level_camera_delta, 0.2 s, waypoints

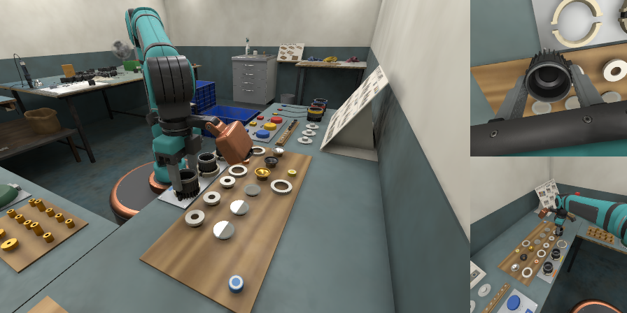R -124 298 429, 0 100 0, 39 0 92, 56. Camera 391, -1 49 87, 100 2 0

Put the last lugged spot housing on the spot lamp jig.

R482516561501507500492
